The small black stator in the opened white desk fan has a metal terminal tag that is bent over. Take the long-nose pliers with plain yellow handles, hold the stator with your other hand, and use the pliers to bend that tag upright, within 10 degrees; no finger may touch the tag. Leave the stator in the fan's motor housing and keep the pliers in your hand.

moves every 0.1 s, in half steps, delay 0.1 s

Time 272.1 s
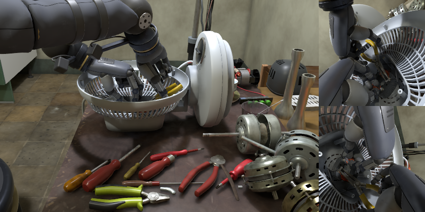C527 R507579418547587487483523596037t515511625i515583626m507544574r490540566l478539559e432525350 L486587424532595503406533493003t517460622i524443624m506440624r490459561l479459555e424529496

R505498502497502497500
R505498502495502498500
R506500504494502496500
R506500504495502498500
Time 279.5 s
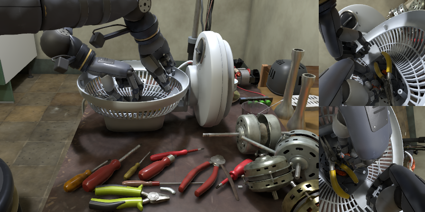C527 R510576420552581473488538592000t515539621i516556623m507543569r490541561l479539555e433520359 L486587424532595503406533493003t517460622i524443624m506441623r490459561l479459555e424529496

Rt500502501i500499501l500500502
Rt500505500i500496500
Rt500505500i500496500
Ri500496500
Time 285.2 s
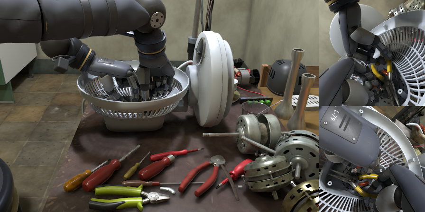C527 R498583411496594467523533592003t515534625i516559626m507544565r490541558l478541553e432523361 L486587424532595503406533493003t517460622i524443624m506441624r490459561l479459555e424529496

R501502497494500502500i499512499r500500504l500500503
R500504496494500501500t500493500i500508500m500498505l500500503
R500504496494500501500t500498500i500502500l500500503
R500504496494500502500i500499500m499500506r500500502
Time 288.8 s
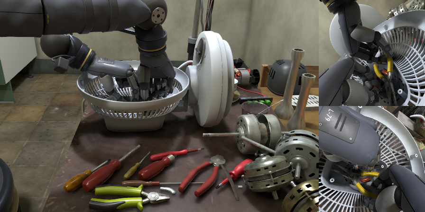C527 R498583409492591460526541588000t516536623i516559624m507543571r490540563l479540557e432521366 L486587424532595503406533493003t516460622i524443624m506441623r490459561l479459555e424529496

Rt500502500i500498499m500501501r500500501l500500501
Rt500508498i501492497m500500497r500500497l500500498
Rt502517494i503483494r500500497
Rt502517494i503483494m500500497r500500497l501500497
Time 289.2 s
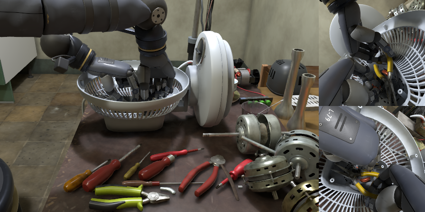C527 R498583409492591460526541588000t515537623i516558624m507543571r490540563l479539557e432521366 L486587424532595503406533493003t516460622i524443624m506441623r490459561l479459555e424529496

Rm500500497r500500497
Rm500500497l501501498
R503502501m500500497r500501497l500501498
R504500498503500501500m500500497l500500498
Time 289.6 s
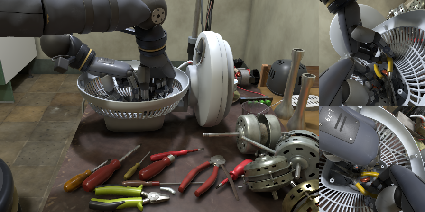C527 R498583409492591460526541588000t516537623i516558624m507543568r490540560l479540554e432521366 L486587424532595503406533493003t516460622i524443624m506441623r490459561l479459555e424529496

R506498498505498502500m500500497r500501497l500500498
R507496497506498504500
R508492499506496504500m500500497r500501498l500501498
R509490501504496500500
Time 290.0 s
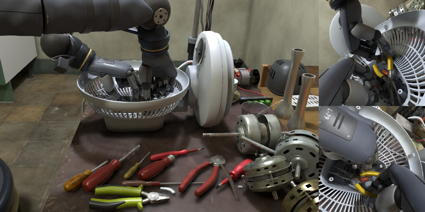C527 R499581408491593463523538590000t516537623i516558624m507544565r490541557l479540552e432521368 L486587424532595503406533493003t517460622i524443624m506441623r490459561l479459555e424529496

R511490500504496498500
R513492499506496498500m500501499r499501499l500501499
R512492502
R507494501502498499500
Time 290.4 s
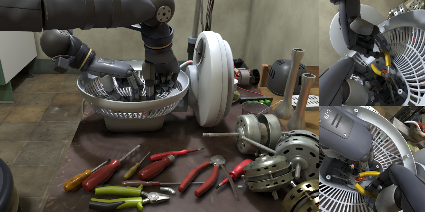C527 R501579408493594466522535591000t516538623i516558625m507544563r490542556l478542551e431519370 L486587424532595503406533493003t516460622i524443624m506441623r490459561l479459555e424529496

R503498503502498499500
hold
R502502499
hold
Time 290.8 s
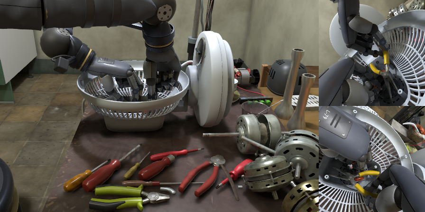C527 R501579409494594467521534592000t516538623i516558625m507545563r489542556l478542551e431519370 L486587424532595503406533493003t516460622i524443624m506441623r490459561l479459555e424529496

hold
hold
Rt502517493i503481492r500501500
R504500500502500499500t502518493
R504498500504500498500i504480492
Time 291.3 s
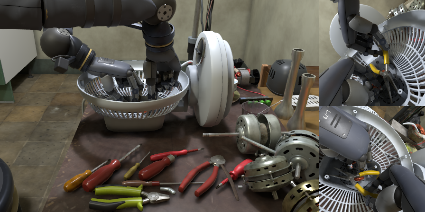C527 R502579409494594467521533592000t516538623i516558625m507545563r490543556l478542551e431519370 L486587424532595503406533493003t516460622i524443624m506441623r490459561l479459555e424529496

R504496498506500498500
R503494497507500497500
R504494498507500497500
R504494498506500498500
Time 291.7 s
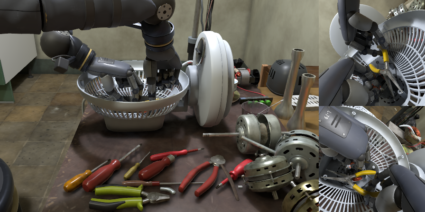C527 R502577408497596471522529593000t516539623i522558625m507545563r490543556l478542551e433520363 L486587424532595503406533493003t516460622i524443624m506441623r490459561l479459555e424529496

R504494498506500498500i498479490
R504496498e503492486
R502498499503500501500t504517493
hold
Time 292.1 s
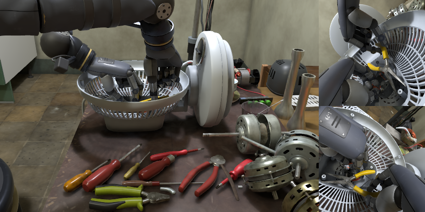C527 R503576408498596474522526594000t515539623i517559625m507545563r490543556l478542551e433519360 L486587424532595503406533493003t516460622i524443624m506441623r490459561l479459555e424529496

hold
hold
R505500502501500497500
R508496503502500495500
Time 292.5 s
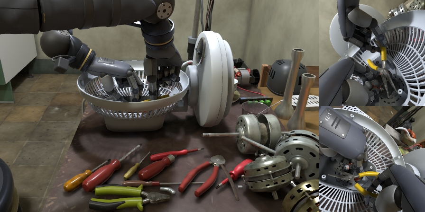C527 R503576408499597474522525594000t517538623i517558625m507545563r490543556l478542551e433519360 L486587424532595503406533493003t516460622i524443624m506441623r490459561l479459555e424529496

R510490504505502491500
R513486505506502489500
R515484504508502488500
R514486503508504488500
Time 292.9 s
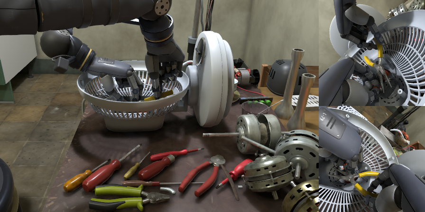C527 R506573409506597478525520595000t517538623i517558625m507545563r490543556l478542551e433519355 L486587424532595503406533493003t516460622i524443624m506441623r490459561l479459555e424529496

R513488501505504487500
R513490499505504487500
R513490499507502486500
R510492498508502488500
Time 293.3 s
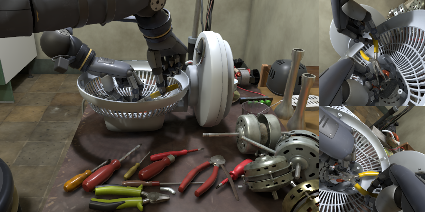C527 R508570409515597482529513595000t517538623i517558625m507545563r490543556l478542551e433520348 L486587424532595503406533493003t516460622i524443624m506441623r490459561l479459555e424529496

R508492499505502491500
R506496499501502493500
R504498500
hold
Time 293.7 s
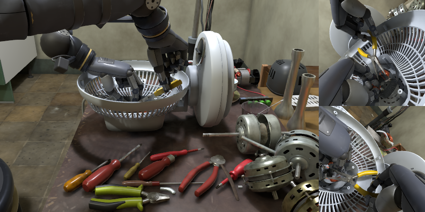C527 R509569409520597484531509595000t516538623i517558625m507545563r490543556l478542551e433520345 L486587424532595503406533493003t516460622i524443624m506441623r490459561l479459555e424529496

hold
R503502501 L501506502501500502500
L499510503
L499508503499500503500t499503501i500498501m500501501r500500501l500501501
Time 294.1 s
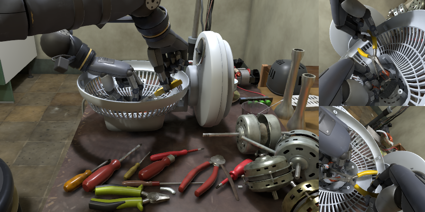C527 R510569409520597484531509595000t516538623i517558625m507545563r490543556l478542551e433520345 L486587424532595504406533493003t516461623i524443624m506442624r490459561l479459555e424529496

L496506502t499507501i500495501m500496501r500500502l501501503
Lt499510502i500493501m500495501r500501505l500502503
L499506503t499510502m500494501l500501503
L498506501501500502500t498512502m501495501r500500502
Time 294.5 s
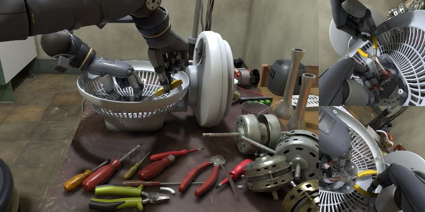C527 R510569409520597484531509595000t516538623i517558625m507545563r490543556l478542551e433520345 L486587424532595503405532493011t517463623i524437625m506437625r490460565l479461558e424529497

L498506501t498512502r500500501l500500502
Lt497513502m501500500
hold
hold
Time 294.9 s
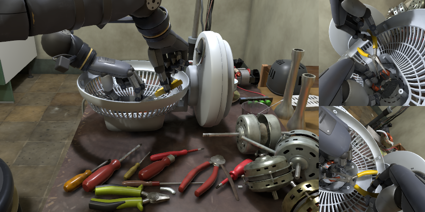C527 R510569409520597484531509595000t516538623i517558625m507545563r490543556l478542551e433520345 L486588425531595503405531493020t516471624i524436625m507436625r490460566l479461560e424529496

L497500499t498506501m499500501
L497496499
L497494499
L501494497
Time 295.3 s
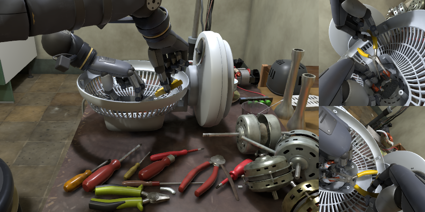C527 R510569409520597484531509595000t516538623i517558625m507545563r490543556l478542551e433520345 L486587424531595504405531493022t515473625i524436625m506435626r490460566l479461560e424528496

L505496496t498503501
L506498493
Lt499500500
Lt501497499
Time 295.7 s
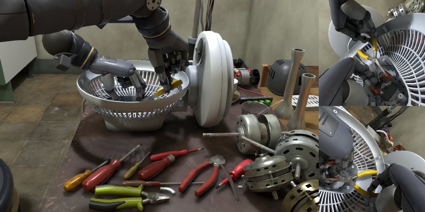C527 R510569409520597484531509595000t516538623i517558625m507545563r490543556l478542551e433520345 L487587423531595503405531493025t513476625i524436625m506435626r490460566l479461560e425528495

Lt501496499
Lt501496499
Rt505518493
L503500501
L505498502
L507498501
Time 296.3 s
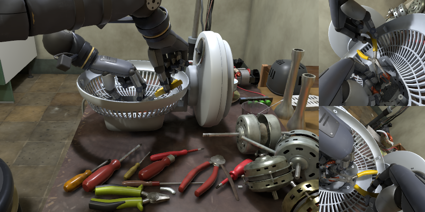C527 R510569409520597484531509595000t516538623i517558625m507545563r490543556l478542551e433520345 L487586424531595503405531493020t514471624i524436625m506435626r490460566l479461560e425528495

L507498501
L507500501t501500500
L506500504500502500500
L506500504500504500500t501499500
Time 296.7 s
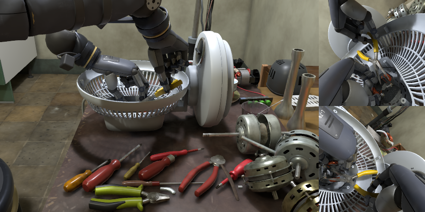C527 R510569409520597484531509595000t516538623i517558625m507545563r490543556l478542551e433520345 L489586424531595503405531494021t515472624i524436625m506435626r490460566l479461560e425528496

L506500504500506500500
L505500502500506500500
L505500502500506500500t500498500
L507500501500508500500
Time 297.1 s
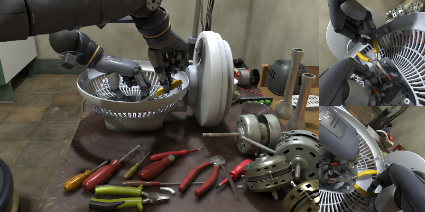C527 R510569409520597484531509595000t517538623i517558625m507545563r490543556l478542551e433520345 L490586425531595502405531498021t515471624i524436625m506435626r490460566l479461560e424527497

L508500503500508500500
L506500504500508500500
L506500504500506500500
L505498502500506500500
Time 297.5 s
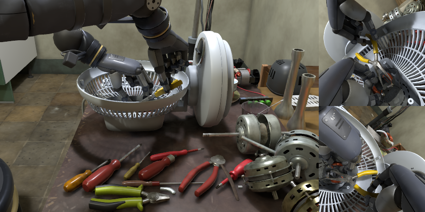C527 R510569409520597484531509595000t517538623i517558625m507545563r490543556l478542551e433520345 L492586425531595500405531503020t515471624i524436625m506435626r490460566l479461560e424526499

hold
L500500500
hold
Lt500501500
Lt500499500m500502499
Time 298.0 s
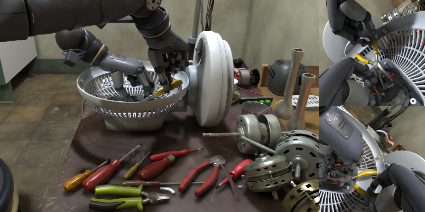C527 R510569409520597484531509595000t517538623i517558625m507545563r490543556l478542551e433520345 L492586425531595500405531505020t515470624i524436625m506436626r490460566l479461560e423526499

L500498500t500497499i500501500
L500496500t501492498i500503499m500504498r500499498l500499498
L499494498501500497500t500499500i500501500m501500500r500499500l501500500
L497496499502502495500t500496499i500502499m500502499r500500499l500500499
L495500498504502494500t500495499i499502500m500502500r500500498l500500498e505488496
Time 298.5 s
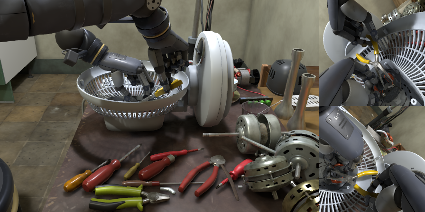C527 R510569409520597484531509595000t517538623i517558625m507545563r490543556l478542551e433520345 L492585425532595500405532505013t516466624i524438625m506438624r490459565l479461559e423526499

L495504498503502492500t500500501i500502501m500502501r500500501l500500501e512464488
L497502497503502492500t500501500i500499500m500500501r500500501l500500501e516452482
L496502502502500495500t500496499i500503499m500502499r500500499l501500499e514450483
L497502503503500497500t500502501i500501500m500500501r500500501l500500501e510464487
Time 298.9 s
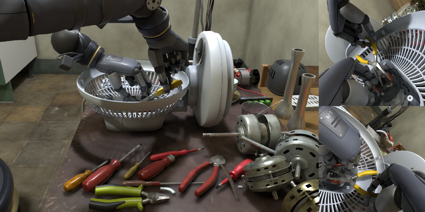C527 R510569409520597484531509595000t517538623i517558625m507545563r490543556l478542551e433520345 L491586425537593502407537507011t515465624i523439625m506440625r490460565l478461559e426517496

Lm500500501l500500501
Lm500499501
hold
hold
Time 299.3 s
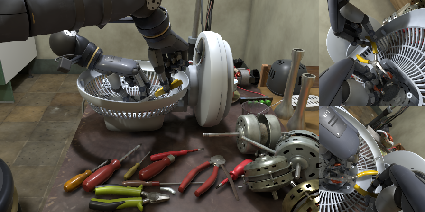C527 R510569409520597484531509595000t517538623i517558625m507545563r490543556l478542551e433520345 L491586425538593503408538508011t515466625i523440625m506440625r490460566l478461560e427515495

L500504500
L500510500
L500516500t499501500
L500520500t500502500
L500520500t500504501
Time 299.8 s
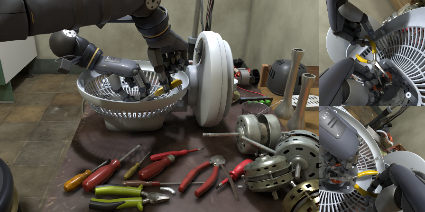C527 R510569409520597484531509595000t517538623i517558625m507545563r490543556l478542551e433520345 L491587425538592503408538507008t514463623i523440625m506440625r490460566l478461560e427516495

L501522502t500506501
L503522501t501508502
L503524501t501509502i500501500m500501500
Lt501508502i500505500m500505500
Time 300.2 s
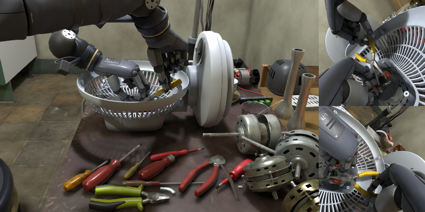C527 R510569409520597484531509595000t517538623i517558625m507545563r490543556l478542551e433520345 L491587425538592503408538507006t514461622i523440625m506440625r490460566l478461560e427515494

Lt501507502
L502524504i500505500m500506500
Li500506500m500506499
L499528503m500507499
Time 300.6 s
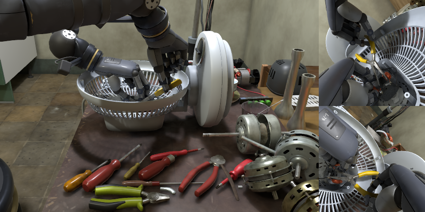C527 R510569409520597484531509595000t517538623i517558625m507545563r490543556l478542551e433520345 L491587425539592503408539508004t514463622i524446626m506442626r490460566l478461560e427514494

hold
Lt501502501i500502499m500503498
L499530503500500504500t502498500i499503498m499505497r500500498l501500498
Lr500500497l501500497
Lt501499500
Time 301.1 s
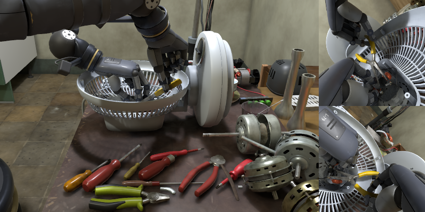C527 R510569409520597484531509595000t517538623i517558625m507545563r490543556l478542551e433520345 L491587425539592502408539507000t514462622i523451624m506442625r490460565l479461559e428514493

Lr500500497l500500497
hold
hold
R503502501500500500500 Lr499499498l500499499e508476479
R500500500499500498500
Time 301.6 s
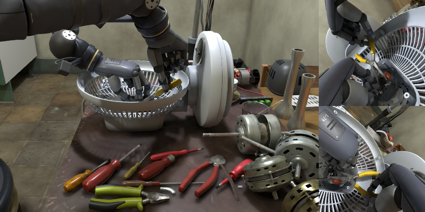C527 R510569409520597484531509595000t517538623i517558625m507545563r490543556l478542551e433520345 L491587425539592502408539507000t514462622i523451624m506442625r490460562l479461556e428512492

R498500501498498496500 L499528503
R498498501499498494500
R499498503499496494500
R500502500499494494500
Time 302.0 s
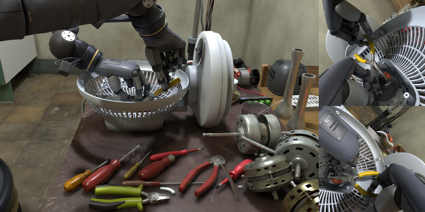C527 R509568410524596483530509595000t518538623i517558625m507545563r490543556l478542551e433520343 L491587425539592502408539507000t514462622i523451624m506442625r490459560l478460555e429510491

R501504502498494496500
R499506503498494496500
R501508502501494497500
R503508501501494497500
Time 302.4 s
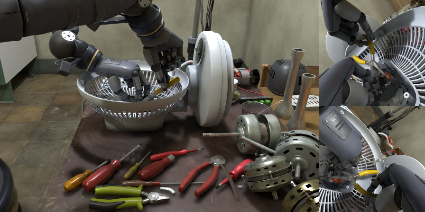C527 R508568410529594484526509596000t518538623i517558625m507545563r490543556l478542551e432521341 L491587425539592502408539507000t514462622i523451624m506442625r490459560l478460555e429510491

R503506501
R501506502500498500500
hold
Rt503517494
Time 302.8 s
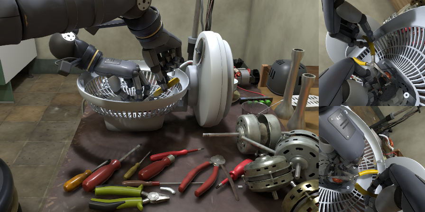C527 R508569410530594484524508597000t518538623i517558625m507545563r490543556l478542551e432521341 L491587425539592502408539507000t514462622i523451624m506442625r490459560l478460555e429510491

hold
hold
hold
hold
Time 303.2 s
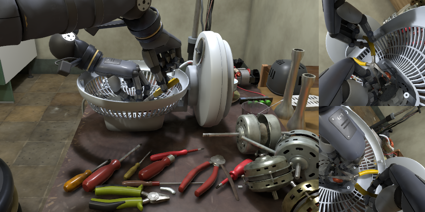C527 R508569410530594485524508597000t518537624i517558625m507545563r490543556l478542551e432521341 L491587425539592502408539507000t514462622i523451624m506442625r490459560l478460555e429510491

R504504500
hold
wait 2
R502504499t502518493
R501504497502500499500
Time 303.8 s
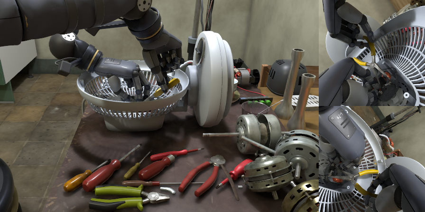C527 R509569410530594485524508597000t518537624i517558625m507545563r490543556l478542551e432521341 L491587425539592502408539507000t514462622i523451624m506442625r490459560l478460555e429510491

R502504495501498497500
R502504495
R500506496
R501506497502500499500
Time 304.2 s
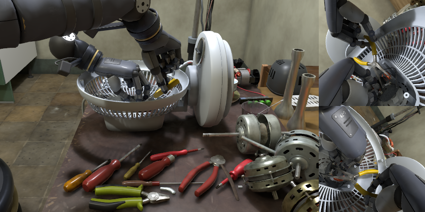C527 R508569409532594485523508597000t517538624i517558625m507545563r490543556l478542551e432522339 L491587425539592502408539507000t514462622i523451624m506442625r490459560l478460555e429510491

R501506497
R501506497
R503506497500500500500
hold
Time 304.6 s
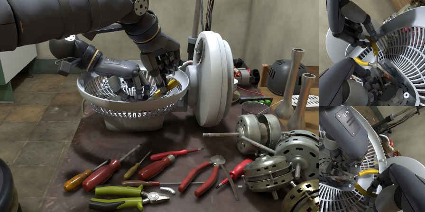C527 R508570409532594486523507597000t517538624i517558625m507545563r490543556l478542551e432523338 L491587425539592502408539507000t514462622i523451624m506442625r490459560l478460555e429510491

hold
R503504501
hold
hold
hold
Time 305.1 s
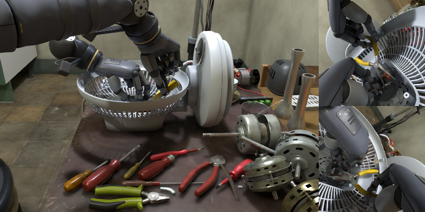C527 R508570408533593486523507597000t517538624i517558625m507545563r490543556l478542551e432523338 L491587425539592502408539507000t514462622i523451624m506442625r490459560l478460555e429510491

R502506499
hold
R504506498
R504504498
R504504498
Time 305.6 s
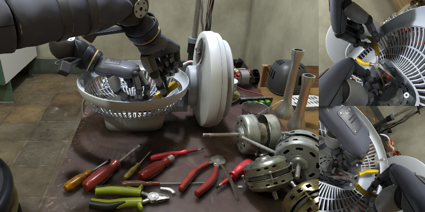C527 R508571408533593486523507597000t517538624i517558625m507545563r490543556l478542551e432523338 L491587425539592502408539507000t514462622i523451624m506442625r490459560l478460555e429510491

R503504497
R505504496
hold
hold
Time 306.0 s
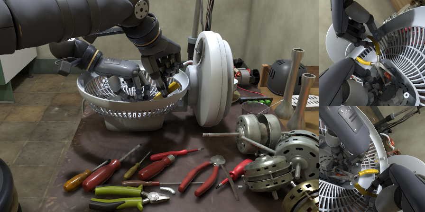C527 R509571407533593486523507597000t517538624i517558625m507545563r490543556l478542551e431523338 L491587425539592502408539507000t514462622i523451624m506442625r490459560l478460555e429510491

hold
R504504500498500505500
R505506502497502508500t501517493
R506506504497502508500
R507506501496502506500
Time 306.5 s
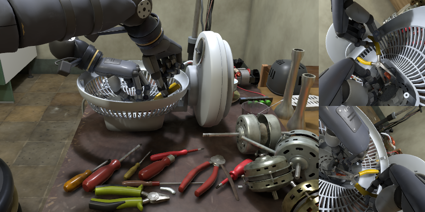C527 R509572407529594484524509597000t517538624i517558625m507545563r490543556l478542551e432523341 L491587425539592502408539507000t514462622i523451624m506442625r490459560l478460555e429510491

R507504501495502504500
R507504501495502504500
R507504506497496503500
R508504508497490503500
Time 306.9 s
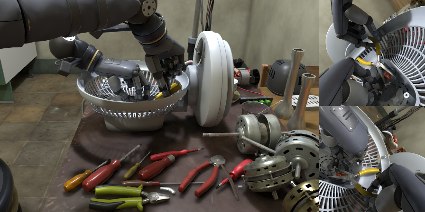C527 R510572408526595481524513596000t517537624i517558625m507545563r490543556l478542551e433522345 L491587425539592502408539507000t514462622i523451624m506442625r490459560l478460555e429510491

R507504512496488502500
R507502512496488502500
R507502512496488502500
R507504512494488502500
